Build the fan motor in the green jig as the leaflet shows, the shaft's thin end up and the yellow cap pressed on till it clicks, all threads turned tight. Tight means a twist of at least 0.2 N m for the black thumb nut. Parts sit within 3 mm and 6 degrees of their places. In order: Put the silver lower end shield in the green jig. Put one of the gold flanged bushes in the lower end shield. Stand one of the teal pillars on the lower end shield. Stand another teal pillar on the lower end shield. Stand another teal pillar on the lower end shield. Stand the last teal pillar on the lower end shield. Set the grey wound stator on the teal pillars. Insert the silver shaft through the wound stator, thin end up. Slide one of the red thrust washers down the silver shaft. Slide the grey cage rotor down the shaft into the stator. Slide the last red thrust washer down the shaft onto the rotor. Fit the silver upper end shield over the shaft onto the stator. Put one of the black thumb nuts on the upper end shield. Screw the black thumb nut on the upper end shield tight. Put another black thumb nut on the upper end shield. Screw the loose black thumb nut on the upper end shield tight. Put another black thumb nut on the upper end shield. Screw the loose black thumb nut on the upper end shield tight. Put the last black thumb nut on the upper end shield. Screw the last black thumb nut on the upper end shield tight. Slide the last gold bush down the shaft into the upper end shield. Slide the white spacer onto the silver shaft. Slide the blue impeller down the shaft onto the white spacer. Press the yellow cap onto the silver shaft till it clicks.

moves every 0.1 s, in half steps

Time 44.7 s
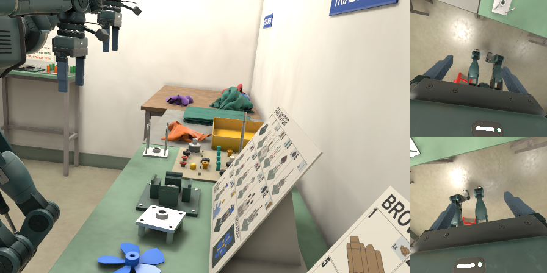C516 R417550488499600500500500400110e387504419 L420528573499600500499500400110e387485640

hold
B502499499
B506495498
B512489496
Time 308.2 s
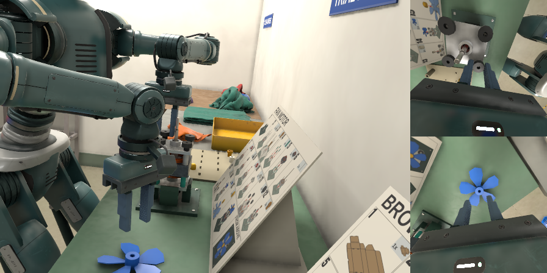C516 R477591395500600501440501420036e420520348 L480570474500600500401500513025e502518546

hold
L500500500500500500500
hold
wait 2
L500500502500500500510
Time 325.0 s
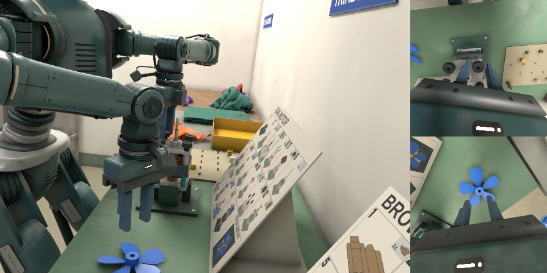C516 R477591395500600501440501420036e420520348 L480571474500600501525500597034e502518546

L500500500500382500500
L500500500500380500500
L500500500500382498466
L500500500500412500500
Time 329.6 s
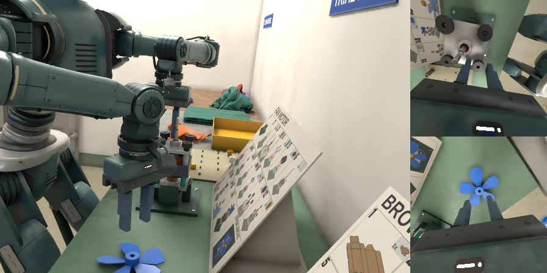C516 R477591395500600501440501420036e420520348 L480571474500600501401500513034e502520546

L500500500500456500500
L502500500500412500500
L500500500500388500500
L500500500500382500500
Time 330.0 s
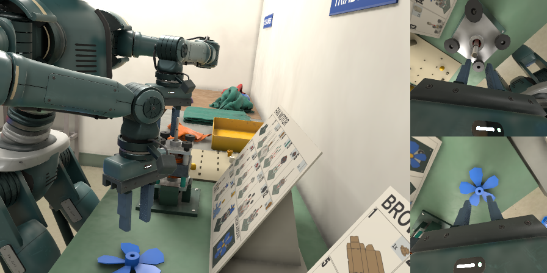C516 R477591395500600501440501420036e420520348 L480571474499600501413500451034e502520546

L500500500500382500500
L500500500500380498500
L500500500500382498500
L500500500500382500500
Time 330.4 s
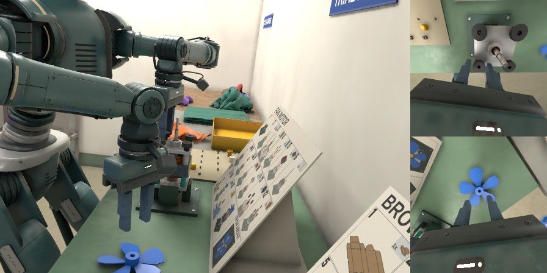C516 R477591395500600501440501420036e420520348 L480571474499600501481501402034e502521545

L500500500498382500500
L500500500500382500500e500492500
L498500500500382500500
L500500500500382498500
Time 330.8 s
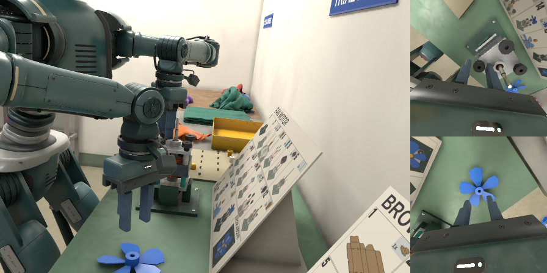C516 R477591395500600501440501420036e420520348 L480571474499600501554501416034e502520546

L500500500500382498500
L500500500500382500500
L500500500500382500500
L500500500500382500500
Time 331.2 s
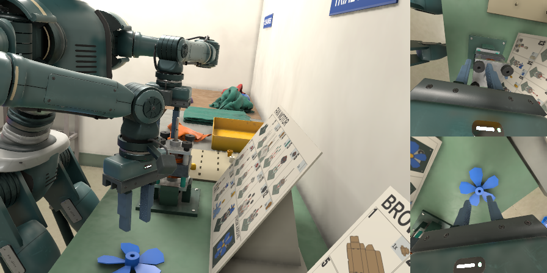C516 R477591395500600501440501420036e420520348 L480571474499600501599501486034e502520546

L500500500500380500500
L500500500500380498500
L500500500500382498500
L500500500500382498500
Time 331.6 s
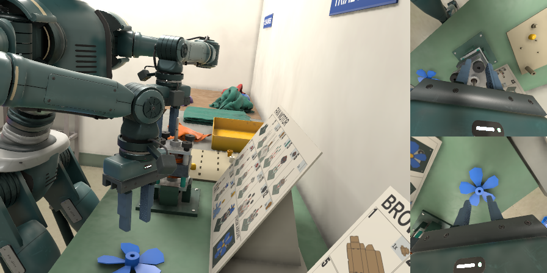C516 R477591395500600501440501420036e420520348 L480571474499600501574500567034e502520546

L500500500500382500500
L500500500500382500500
L500500500500382500500
L500500500500380498500e500490498
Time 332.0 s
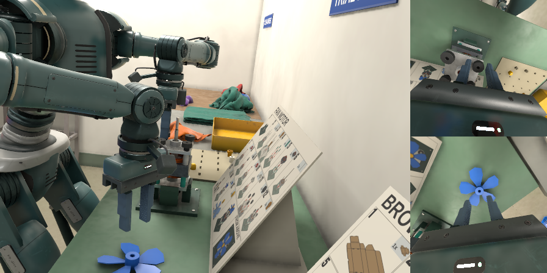C516 R477591395500600501440501420036e420520348 L480571474499600500486499599034e502520546

L500500500500380498500
L500500500500388500466
L500500500500426500500
L500500500500470500500
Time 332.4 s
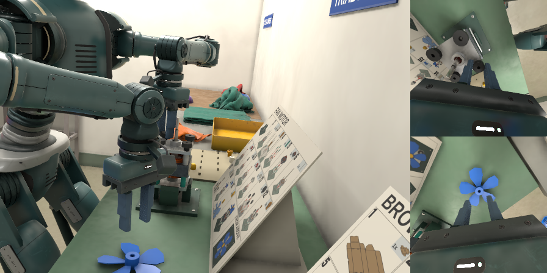C516 R477591395500600501440501420036e420520348 L480571474500600501429499570025e502519546

hold
L498500502500506500500
L498500502500544500500
L498500502500590500500
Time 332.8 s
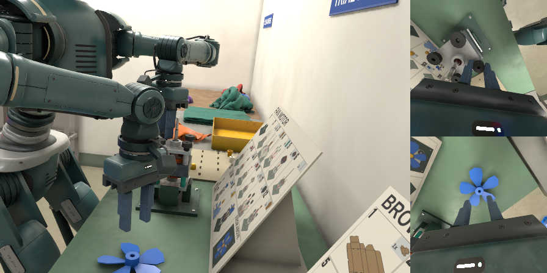C516 R477591395500600501440501420036e420520348 L480571474500600500437499578025e502519546

L498500502500614500500
L500500502500620500500
L500500502500622502500
L498500502500622502500
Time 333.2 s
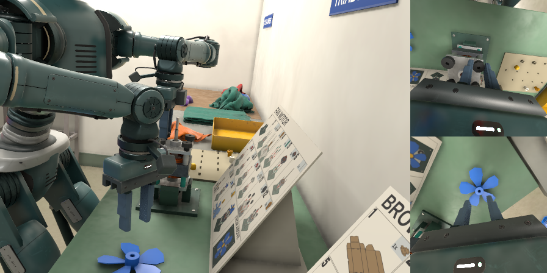C516 R477591395500600501440501420036e420520348 L480571474499600500527500596025e502520546

L498500502500620500500
L498500502500620500500
L498500502502620500500
L498500502502620500500
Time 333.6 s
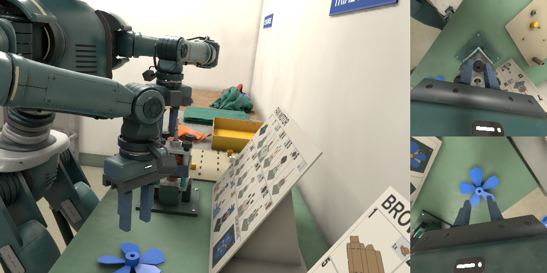C516 R477591395500600501440501420036e420520348 L480571474499600500591500542025e502520546

L498500502502622502500
L498500502502620502500
L498500502500620500500
L498500502500620502500
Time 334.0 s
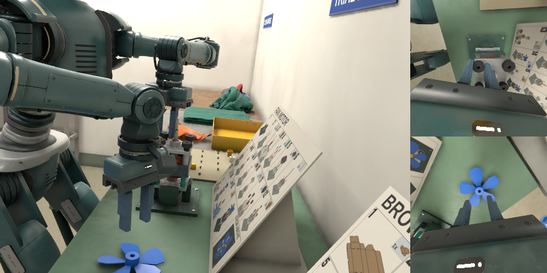C516 R477591395500600501440501420036e420520348 L480571474499600500591501458025e502521546

L498500502502622502500
L498500502502620500500
L498500502502620500500
L498500502502620502500
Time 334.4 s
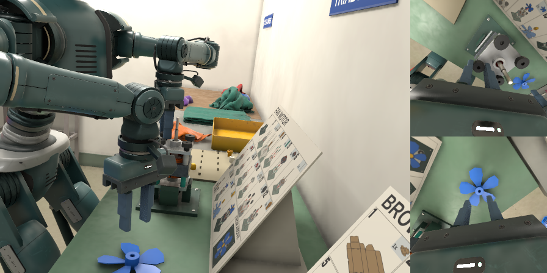C516 R477591395500600501440501420036e420520348 L481571474500600500526500404025e502521546

L498500502502620502500
L498500502502620500500e500490498
L498500502502612500500
L497500504502604500500
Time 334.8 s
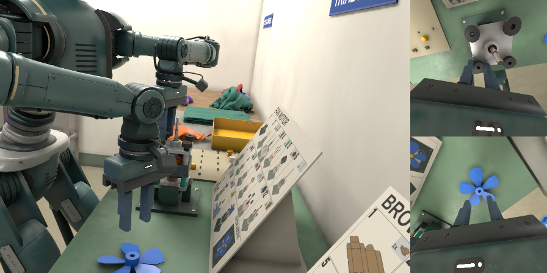C516 R477591395500600501440501420036e420520348 L481571474500600500447500415025e502520546

L497500504502598500500
L497500504502596500500
L497500504502584500500
L497500504502568500500
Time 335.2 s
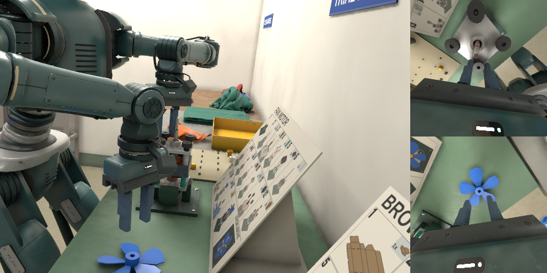C516 R477591395500600501440501420036e420520348 L480571474500600500409500457025e502520546

L498500502502550500500
L498500502502538500500
L498500500500522500500
L498500500500510500500
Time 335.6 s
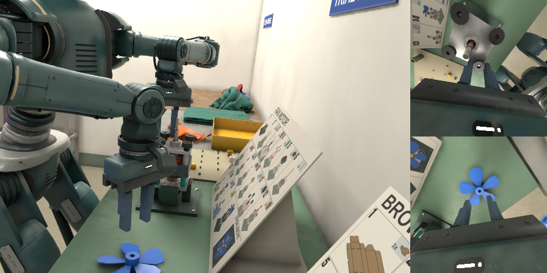C516 R477591395500600501440501420036e420520348 L480571474500600501401500484025e502520546

hold
hold
L498500498500510500500
L498500498500520500500
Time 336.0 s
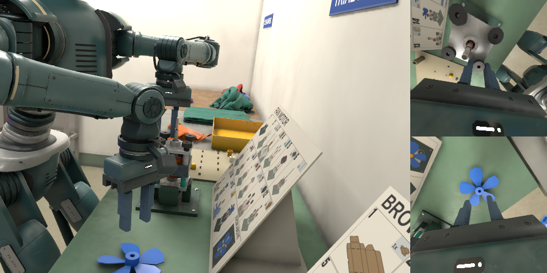C516 R477591395500600501440501420036e420520348 L480571474500600501401500488025e502520546

L498500498500522500500
L498500500500518500500
hold
hold
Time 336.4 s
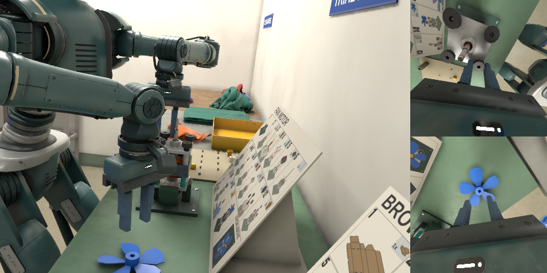C516 R477591395500600501440501420036e420520348 L480571474500600501400500498025e502520546

L498500500500502502510
L498500500500502502509
hold
hold
L500496500
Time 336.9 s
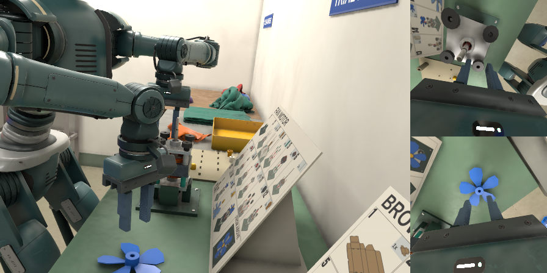C516 R477591395500600501440501420036e420520348 L480571474499600501400499498034e502520546

L500482500
L504468503500496498500
L513468520500486498500
L525474543498476500500
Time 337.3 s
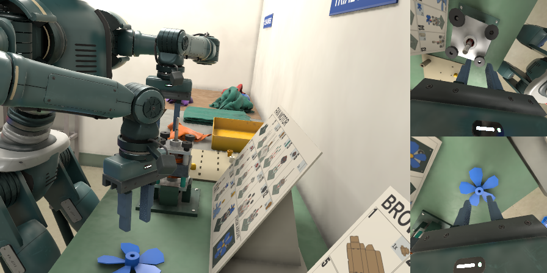C516 R477591395500600501440501420036e420520348 L481566476500600501400500494034e502517548

L541486568500464500500
L552494588500454500500
L557502597500450500500
L557508599500450500500
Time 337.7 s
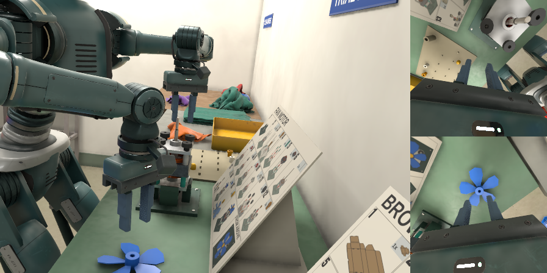C516 R477591395500600501440501420036e420520348 L492564493500600500407500464034e497517568

L557514597500450500500
L559516595500450500500
L557518595502450500500
L557520597502450500500e449502564
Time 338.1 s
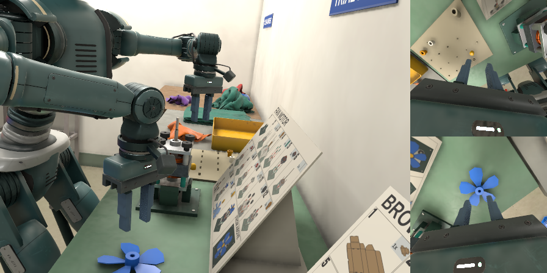C516 R477591395500600501440501420036e420520348 L504568513499600500426499432034e486520586

L557524597500450498500e448498558
L557526595500450498500
L555530594500450500500
L556534592500450500500
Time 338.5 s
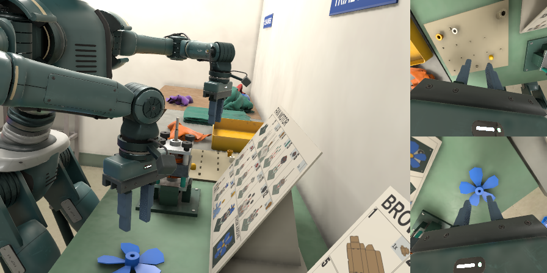C516 R477591395500600501440501420036e420520348 L516573533499600500456499410034e475520597

L554538592502450498500
L552542588502450498500
L551550585500452500500
L548558579500452500500
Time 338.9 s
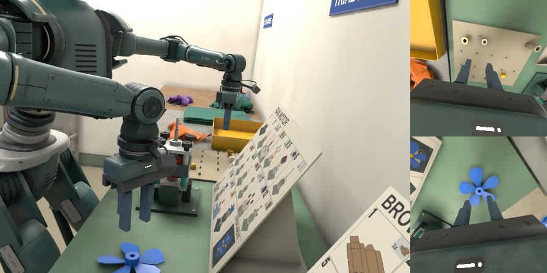C516 R477591395500600501440501420036e420520348 L527583552499600500492500400034e470523601

L536564563500456498500
L524564540500464498500
L513552518500478498500
L506536503
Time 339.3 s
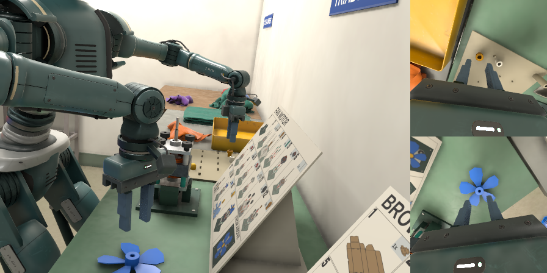C516 R477591395500600501440501420036e420520348 L533595562499600500518500402034e470527601

L500518500
L498506500
hold
hold
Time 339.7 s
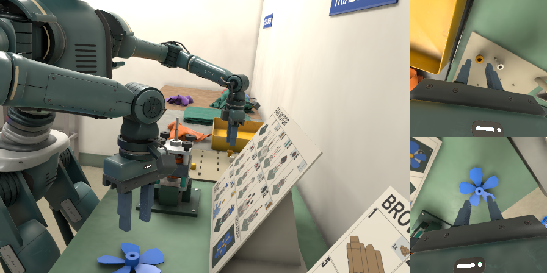C516 R477591395500600501440501420036e420520348 L533598562500600500519500402034e470527600

hold
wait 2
L502518498
L505538497500500502500
L502542498
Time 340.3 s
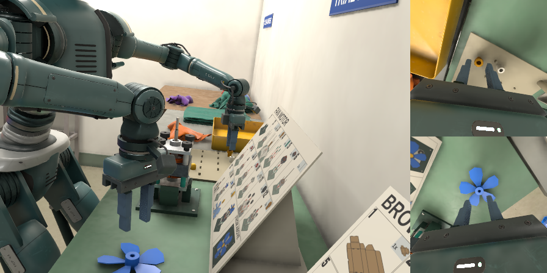C516 R477591395500600501440501420036e420520348 L534603561499600500518500402034e471529599

L500530498
L498516500
hold
hold
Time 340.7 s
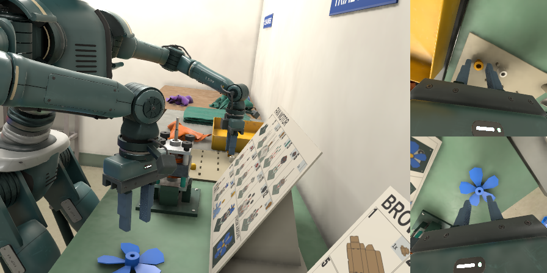C516 R477591395500600501440501420036e420520348 L533606561499600500518500402034e472530599

L502498500498500500466
hold
L500500500
hold
